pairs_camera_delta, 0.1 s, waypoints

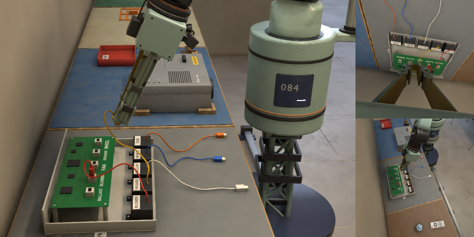R -118 -15 1127, -40 83 38, 8 44 -90, 15. Base. Camera 648, 1 -90 -43

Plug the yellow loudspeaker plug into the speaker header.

position x=-36 y=+14 z=+27 rotation rx=-0.8 ry=-5.5 rz=+12.0 grip=-15 | base forward=-1 left=+0 turn_left=+0.0
